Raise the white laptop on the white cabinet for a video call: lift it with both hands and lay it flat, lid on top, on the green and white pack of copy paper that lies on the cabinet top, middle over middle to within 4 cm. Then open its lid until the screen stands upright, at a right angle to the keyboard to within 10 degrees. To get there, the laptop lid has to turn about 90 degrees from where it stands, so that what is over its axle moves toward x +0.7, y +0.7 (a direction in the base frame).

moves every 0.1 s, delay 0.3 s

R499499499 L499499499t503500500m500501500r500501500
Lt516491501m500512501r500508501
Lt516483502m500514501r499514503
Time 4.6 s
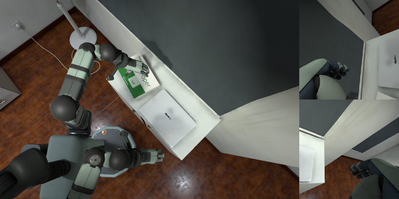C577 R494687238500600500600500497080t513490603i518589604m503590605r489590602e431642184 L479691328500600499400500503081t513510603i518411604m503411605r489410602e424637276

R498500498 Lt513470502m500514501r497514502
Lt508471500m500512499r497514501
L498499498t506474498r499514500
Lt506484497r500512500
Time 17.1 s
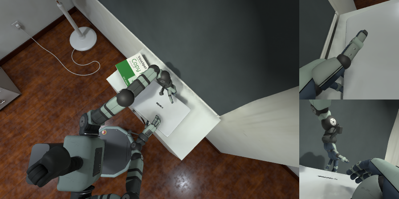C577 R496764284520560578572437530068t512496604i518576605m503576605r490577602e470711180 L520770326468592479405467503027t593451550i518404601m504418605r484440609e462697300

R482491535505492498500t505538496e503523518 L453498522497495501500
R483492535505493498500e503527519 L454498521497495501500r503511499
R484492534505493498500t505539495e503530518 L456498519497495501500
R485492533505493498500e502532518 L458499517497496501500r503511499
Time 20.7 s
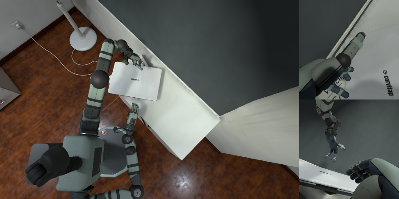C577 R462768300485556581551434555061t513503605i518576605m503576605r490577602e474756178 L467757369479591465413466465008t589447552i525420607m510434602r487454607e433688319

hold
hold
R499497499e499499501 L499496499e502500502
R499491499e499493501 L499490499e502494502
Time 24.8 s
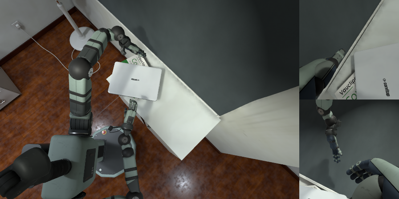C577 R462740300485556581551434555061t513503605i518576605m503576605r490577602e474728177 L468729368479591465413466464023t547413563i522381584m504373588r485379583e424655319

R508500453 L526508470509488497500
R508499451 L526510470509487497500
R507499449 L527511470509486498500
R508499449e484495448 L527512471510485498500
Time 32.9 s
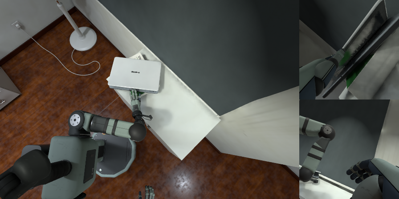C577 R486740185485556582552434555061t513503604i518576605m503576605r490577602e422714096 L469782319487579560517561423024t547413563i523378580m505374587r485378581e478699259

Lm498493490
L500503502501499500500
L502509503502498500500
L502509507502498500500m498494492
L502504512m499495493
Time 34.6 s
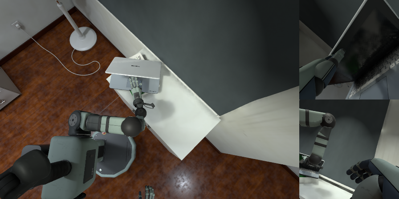C577 R486740185485556582552434555061t513503604i518576605m503576605r490577602e422714096 L471759336485578561518563425025t547413563i523380581m502370584r485378581e473680266

L504482537m503498496
L504485535
L503489532
L503492530
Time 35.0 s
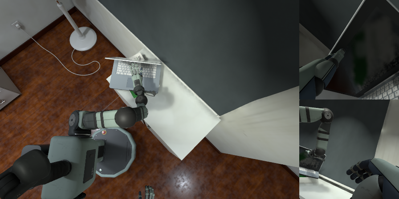C577 R486740185485556582552434555061t513503604i518576605m503576605r490577602e422714096 L473747352485578561518563425026t547413563i523379581m504370584r485378581e469671274

L502495527
L502497523m502497497
L501498520m501498497
L501499517m501498497
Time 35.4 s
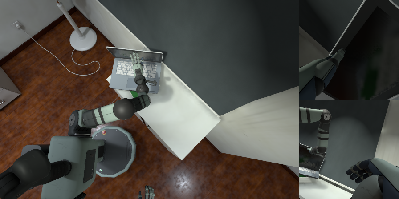C577 R486740185485556582552434555061t513503604i518576605m503576605r490577602e422714096 L475742366485577561518563425025t547413563i523380582m504370584r485378581e467670283

L500500511m500498498
L499500505m500499499
hold
Lm500501501
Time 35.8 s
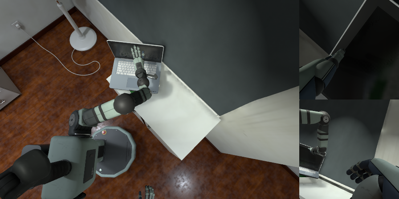C577 R486740185485556582552434555061t513503604i518576605m503576605r490577602e422714096 L476741374485577561518563425026t547413563i523380582m505369582r485378581e467671288

hold
hold
L499499491m500501502
L500499479
L500498469m499503504
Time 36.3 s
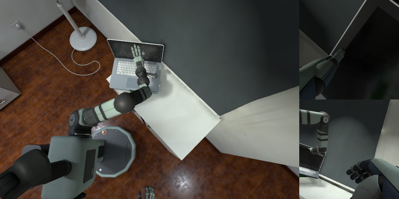C577 R486740185485556582552434555061t513503604i518576605m503576605r490577602e422714096 L476741375485577562518563425027t547413563i523380582m504368581r485378581e467671288

L501498463
L501497459
L501498456
L501498458
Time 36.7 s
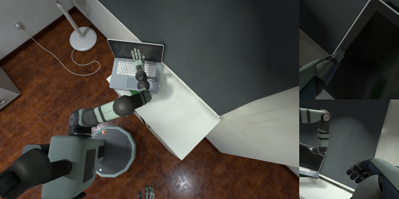C577 R486740185485556582552434555061t513503604i518576605m503576605r490577602e422714096 L476741367485578561518563425026t547413563i523380582m504369583r485378581e467670283

L501498462
L501498467
L500498471
L500499476
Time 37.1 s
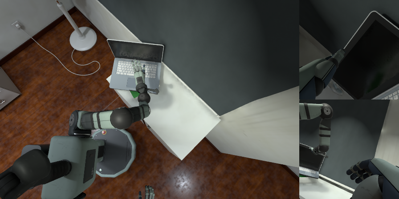C577 R486740185485556582552434555061t513503604i518576605m503576605r490577602e422714096 L477740349485577562518564425025t547413563i523380582m503371586r485378581e466667270

L500500481
L499500490
L499500497
hold
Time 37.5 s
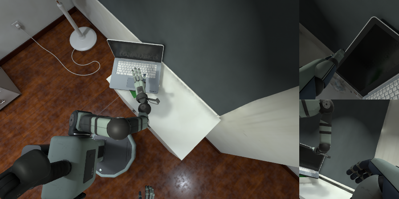C577 R486740185485556582552434555061t513503604i518576605m503576605r490577602e422714096 L478739335485577562518564425025t547413563i523380582m503371586r485378581e463665261

hold
hold
hold
L499500502
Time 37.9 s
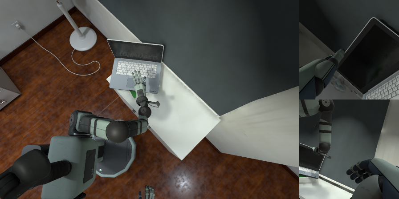C577 R486740185485556582552434555061t513503604i518576605m503576605r490577602e422714096 L478739332485577562518564425025t547413563i523380582m503371586r485378581e463665259

L499501504
L499502505
hold
hold
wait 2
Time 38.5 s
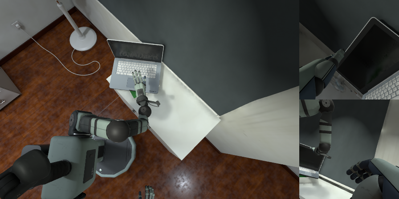C577 R486740185485556582552434555061t513503604i518576605m503576605r490577602e422714096 L479739333485577562518564425025t547413563i523380582m503371586r485378581e463666259

hold
hold
hold
hold
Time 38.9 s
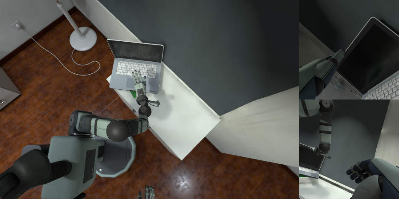C577 R486740185485556582552434555061t513503604i518576605m503576605r490577602e422714096 L479739333485577562518564425025t547413563i523380582m503371586r485378581e463666260

hold
hold
hold
hold
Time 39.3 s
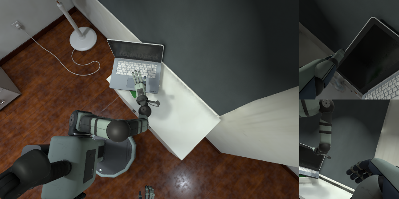C577 R486740185485556582552434555061t513503604i518576605m503576605r490577602e422714096 L479739333485577562518564425025t547413563i523380582m503371586r485378581e463666260

done
